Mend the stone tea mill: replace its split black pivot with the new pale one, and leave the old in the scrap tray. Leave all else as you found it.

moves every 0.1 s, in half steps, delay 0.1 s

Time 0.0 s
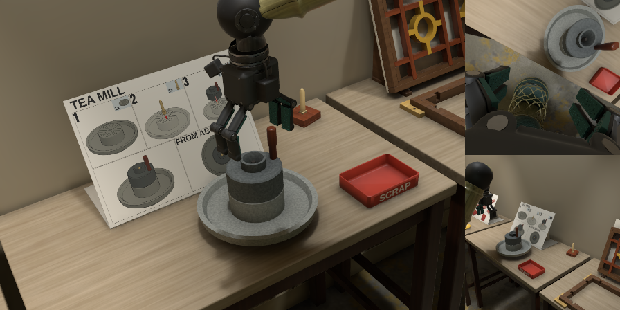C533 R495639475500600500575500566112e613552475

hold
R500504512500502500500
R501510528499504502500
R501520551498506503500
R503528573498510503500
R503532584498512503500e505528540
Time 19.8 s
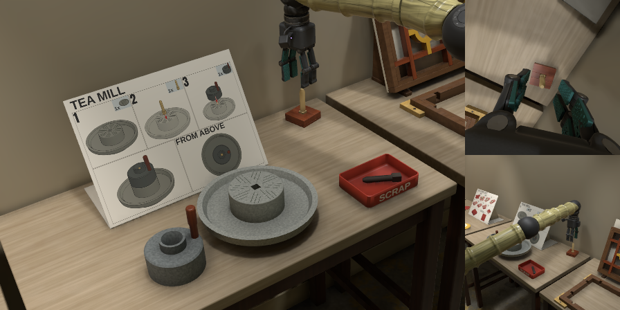C533 R525681619500600500433500575056e603620527

hold
hold
hold
R497498498
hold
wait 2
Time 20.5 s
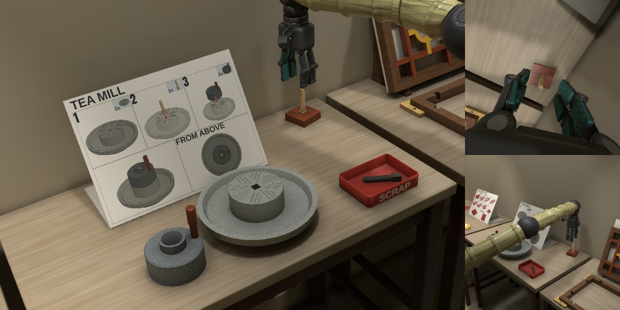C533 R525681619500600500434500575056e603620526

R499520502500500500482
R496544503
R496562503
R497562501
R500550500e510524508
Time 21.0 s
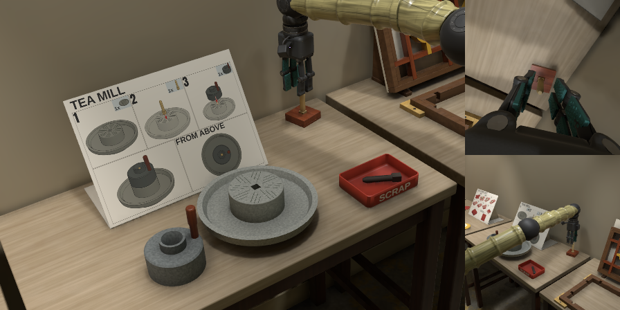C533 R524691619500600500434500575038e602624528

R499536497
R501518498
hold
hold
R498498499500500500462
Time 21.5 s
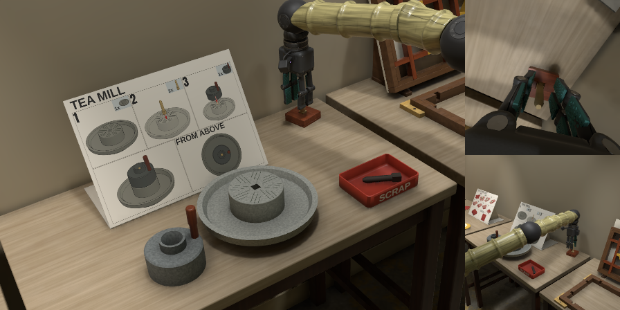C533 R525697619500600500434500575038e603626529

hold
hold
hold
hold
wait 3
R501480498
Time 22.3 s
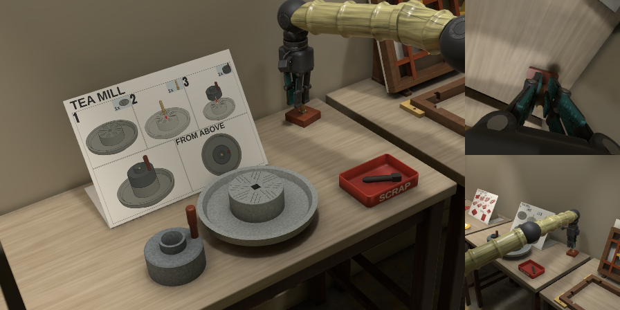C533 R524697619500600500434500575013e603627529

R501460498500502500500
R499442497500510500500
R497434496500520500500
R495432488500528500500
R493430480501534498500
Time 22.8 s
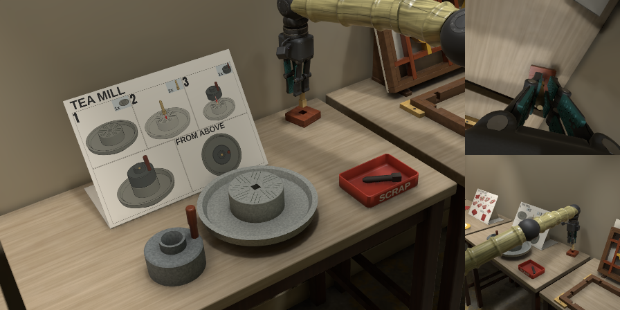C533 R524685619500600500442500581013e602620527

R490436469501538498500
R485448457500538500500e518458487
R481464444500536500500e526458490
R479476435498536499500
R472484423498538499500
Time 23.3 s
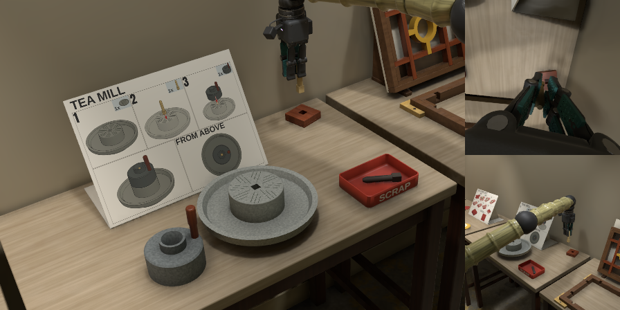C533 R521672608500600501472499596013e607608523

R469492416500538500500
R469498412500536500500
R469500412497536501500
R469500412497538501500e511462481
R470500410499538502500e509462480
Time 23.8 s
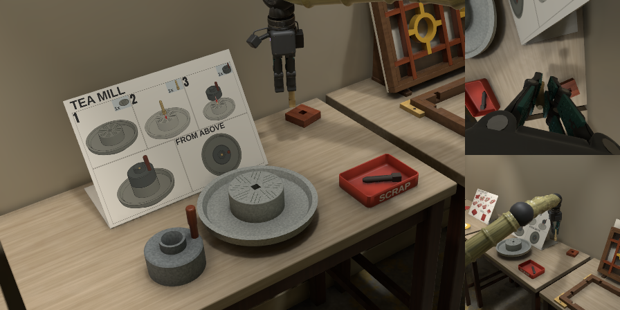C533 R513671586500600500507500600013e612595517

R468500409500538500500e502462476
R467500411498536499500
R467500411498536499500
R469500412499538502500
R470498410500538500500
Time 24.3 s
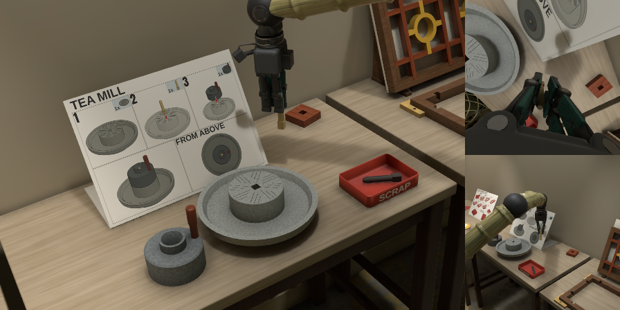C533 R505671562500600500541500591013e610584509

R469498412498538499500e480464466
R467500411498536499500e480466466
R469502412499536502500e477464462
R469500412500538500500e473462458
R469500412500538500500
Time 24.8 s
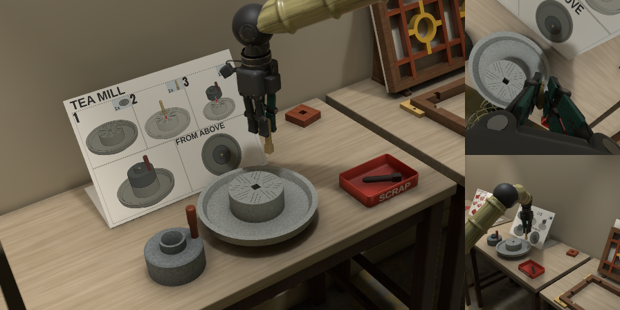C533 R497671538500600500570500572013e604573498

R470504419500534500500
R475508429499532502500
R484512455497524501500
R493514480498516499500
R498510495
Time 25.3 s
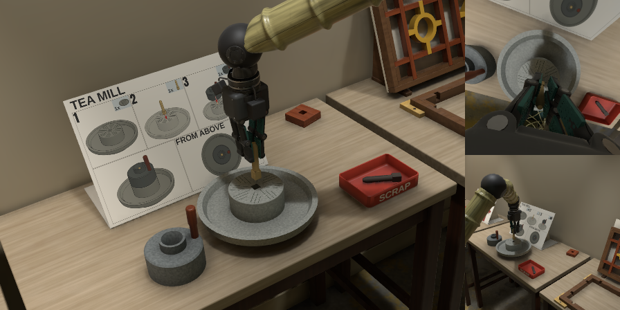C533 R491673520500600500587500549013e597567489

hold
hold
hold
hold
R498504499
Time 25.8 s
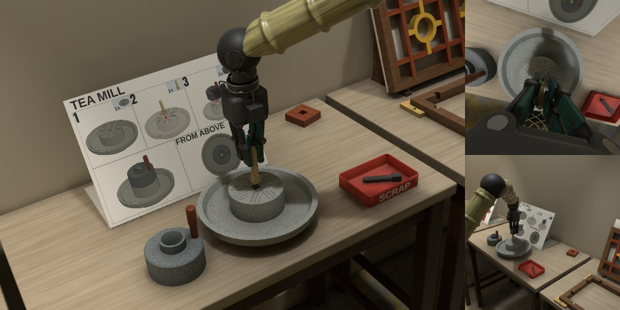C533 R491674520500600500588500548013e597567489

R498508499
R497512501
R497512501
R500510500
R501510498e501506507
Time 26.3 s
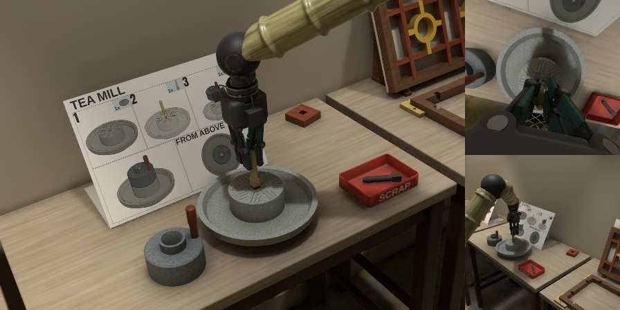C533 R490677520500600500588500548013e596568490

R501510498
R500512500
R498512499
R498510499
R498510499
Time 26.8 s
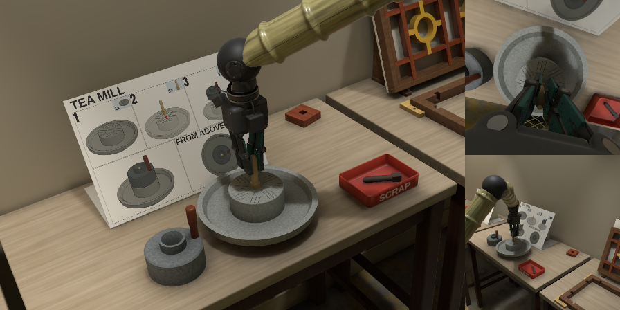C533 R490680520501600500588499548013e595569491

R500510500
R500510500
R500510500
R501510498
R500510500
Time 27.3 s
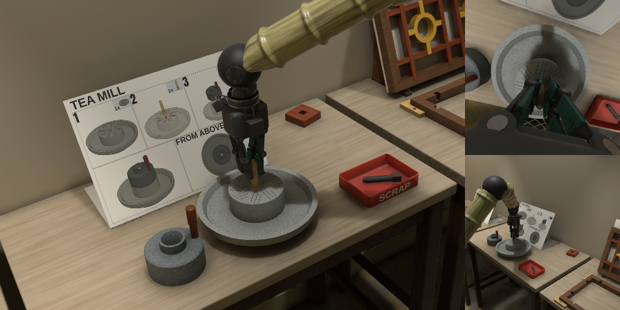C533 R490683520500600500588500548013e594570491

hold
hold
R500504500500502500530
R500502500
hold
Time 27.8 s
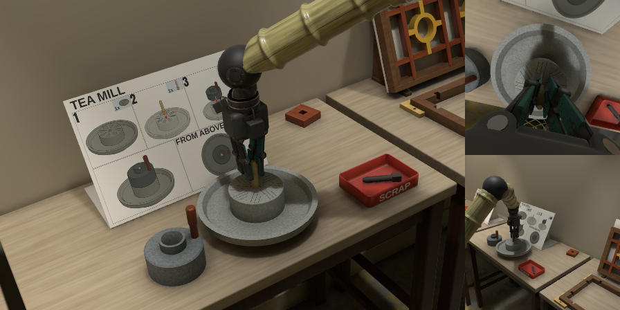C533 R490683520501600499588500547013e594570491

R500496500
R500474500
R497450496500500500540e516486493
R489430487501498503540e517482486
R476426477498498503540e506482481
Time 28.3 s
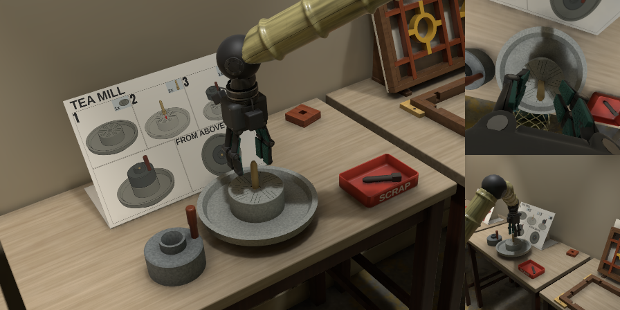C533 R490674519500600500588501548069e596567489

R452452455498498503540e479488477
R430482436498500503520e454498476
R420508426498500503500e439506478
R420518426498498503500e437510477
R424522428497498505500e437512477
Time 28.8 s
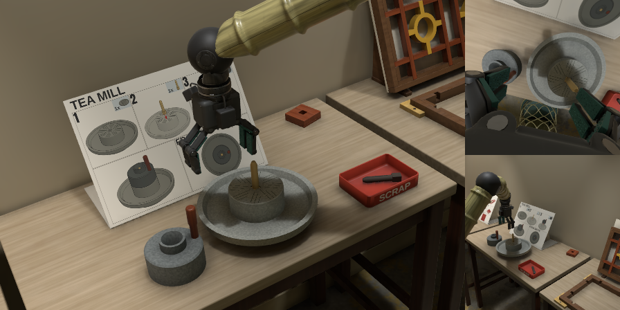C533 R474669505497600498588504548112e588566484

R424526428497498505500e437516477
R426524431e439518478
R432524437498500503500
R448518453497500505500
R468510471
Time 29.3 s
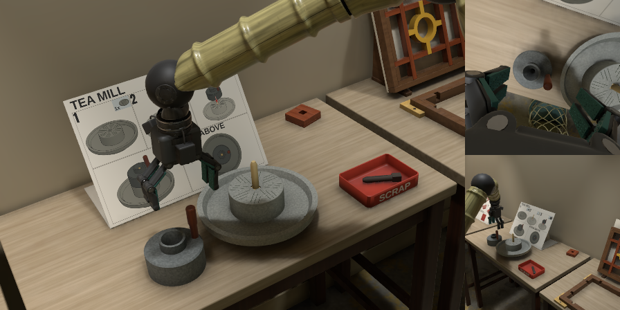C533 R454675486494600496587507549112e569571476

R487504486
hold
R498500499
hold
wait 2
R501522498
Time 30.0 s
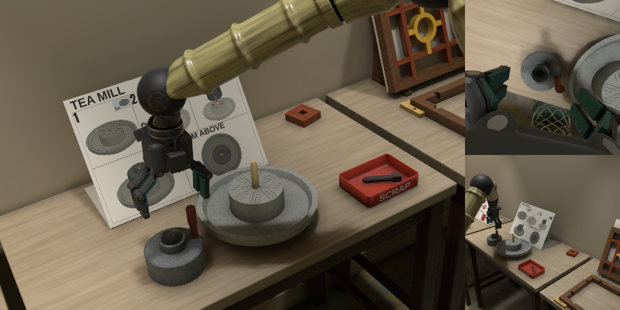C533 R453676484493600495587509549112e568572476

R501548498
R500566500
R500568500e483524514
R502558501e485522515
R500546500e489516508
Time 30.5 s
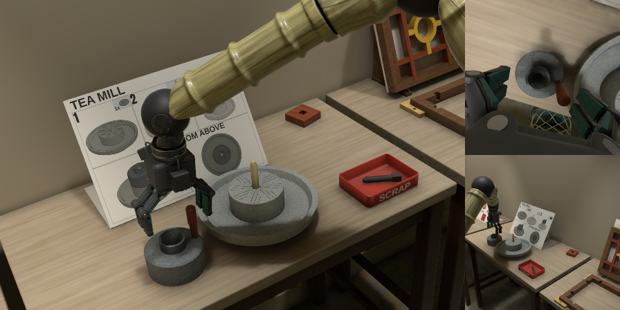C533 R453690484493600495587508549112e563577478

R501534498e491512504
R501526498e494510503
R500512500
hold
hold
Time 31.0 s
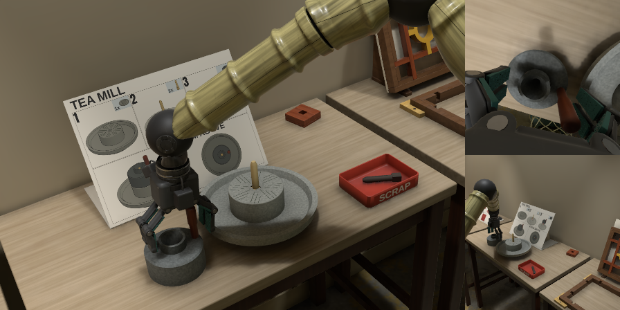C533 R453697484493600495587509549112e562579479

R500500500502500501460
R500500500502500501460
R500500500500500500460
R500498500500500500460
R500502500500500500490
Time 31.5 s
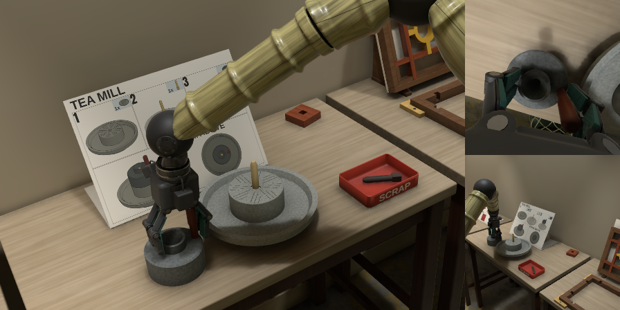C533 R453697484492600496587509549081e562579478

R501502498500500500490
R501502498500500500490
hold
hold
hold
hold
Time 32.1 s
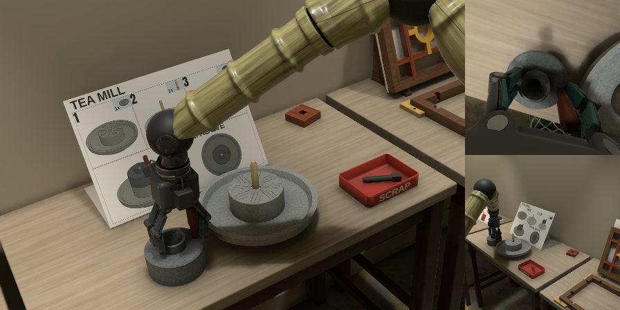C533 R453697484492600496587509549081e562579479

R500492500
R500480500
R500466500
R498448499
R499430497
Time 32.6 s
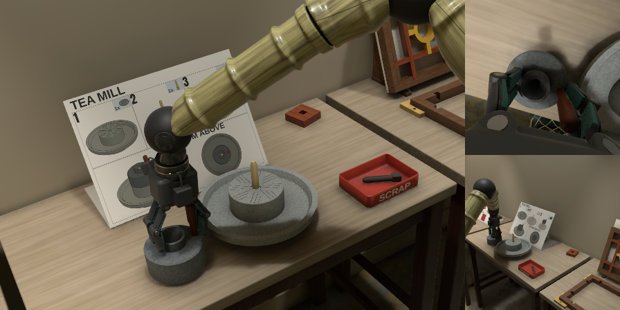C533 R453694484494600496587508549081e562578478

R503408499e530472496
R507400504
R515404510
R528414520
R539420529
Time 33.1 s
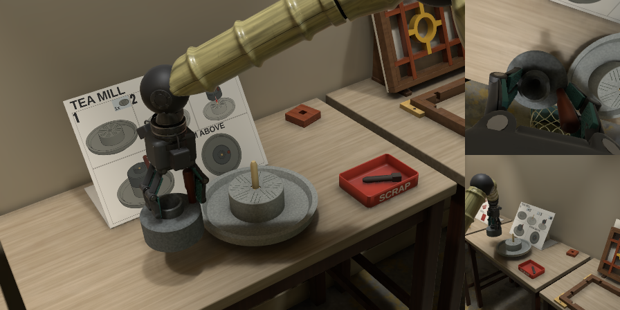C533 R455673486493600496587508549081e569571476

R552430538499500502500e563476519
R562440546e568480526
R566446550
R566448550
R569454550
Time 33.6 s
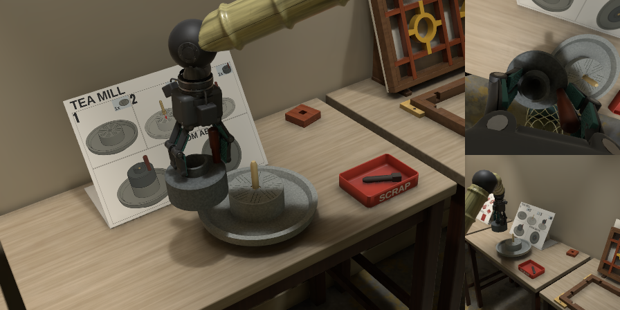C533 R471658499493600496587508549081e589563481

R569464552e571492525
R572476556
R572486556
R564490549
R556490540
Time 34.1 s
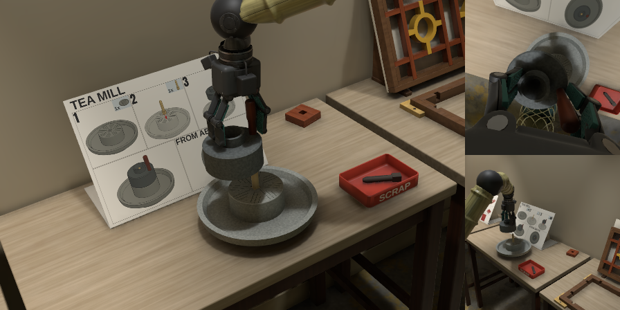C533 R489655514493600496587508549081e606562487

R541490530e540506518
R527490517e528506516
R512490507e514502508
Re506500501
hold
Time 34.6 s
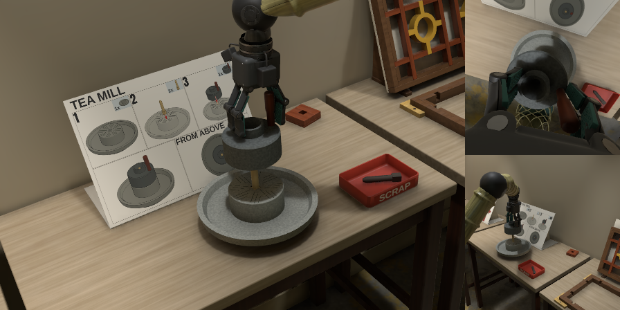C533 R496655519493600496587508549081e611563489

hold
hold
hold
R502488497
hold
hold
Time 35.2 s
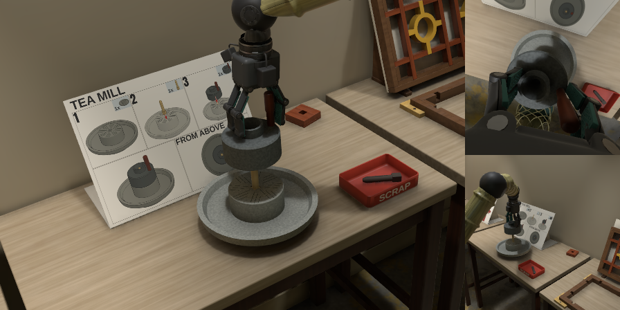C533 R496655519493600496587508549081e611563489

R502488497498500503500
hold
hold
R498498499
R497510501
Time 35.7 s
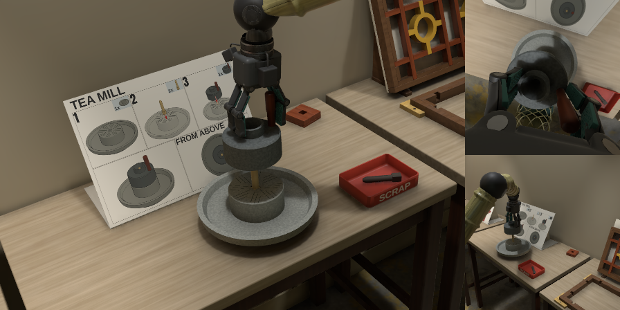C533 R496655518492600495587509549081e612563490

R500516500
R501514498
R502514497
R499516497
R501526498
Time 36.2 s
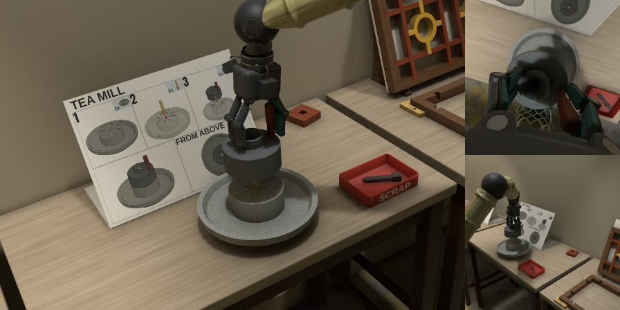C533 R495663519492600495587509549081e610565491

R501532498
R502532497
R501524498e491510511
R501514498e494510510
R503508499e498508508
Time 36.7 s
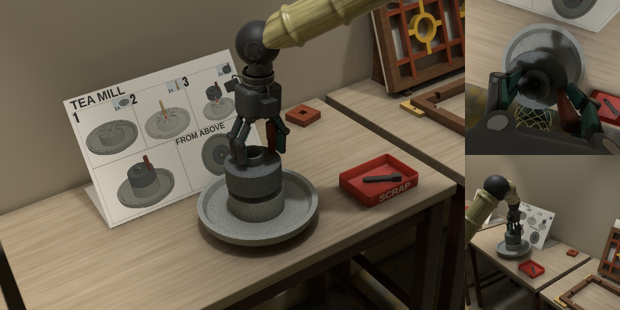C533 R495672519493600495587509549081e608567493

R502506497e499506506
R502504497e497504505
R501498498e498504503
Re502504505
hold
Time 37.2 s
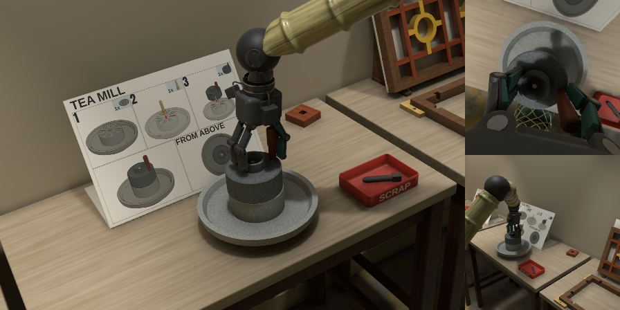C533 R495675518493600496587509549081e606568494

hold
R501502498500500500531
hold
R501498498
R500494500
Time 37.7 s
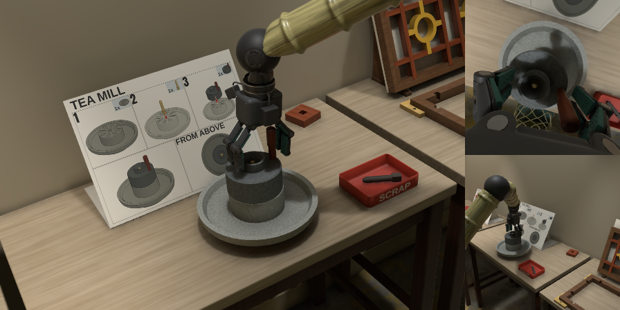C533 R495675518493600496587509549112e606568493

R500476500
R501452498
R501424498e521484487
R501406498e523482483
R500404500e520480481
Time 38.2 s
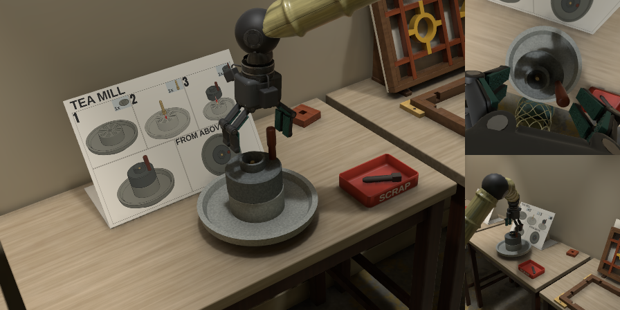C533 R496660518492600496587509549112e611564491

R498410499e513480480
R498432499
R498456499
R498478499
hold
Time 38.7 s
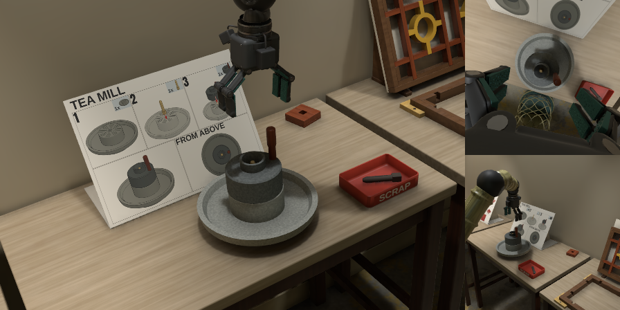C533 R495644518492600496587509549112e613561487

hold
hold
hold
R500500500
R499502502
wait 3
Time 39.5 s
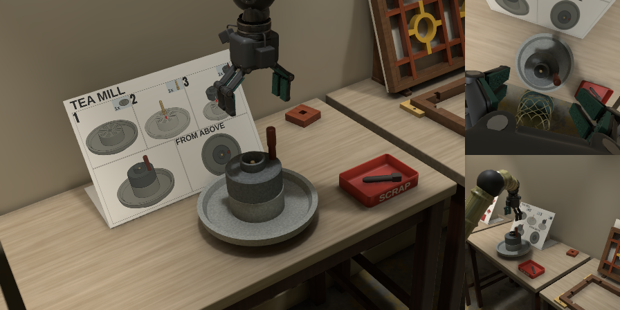C533 R495645519493600496587509549112e613561487

hold
hold
hold
hold
hold
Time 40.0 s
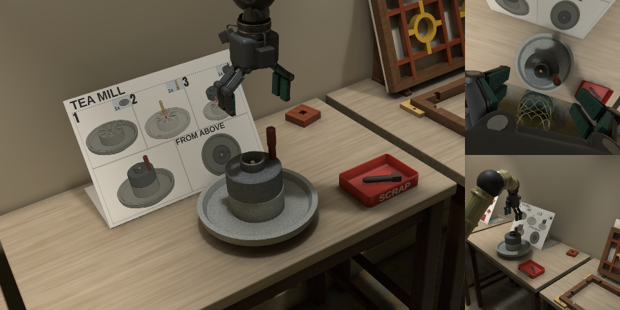C533 R495645519493600496587509549112e613561487

hold
hold
hold
hold
hold
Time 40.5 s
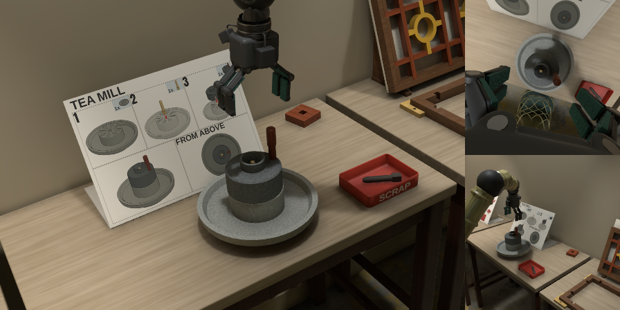C533 R495645519493600496587509549112e613561487

done
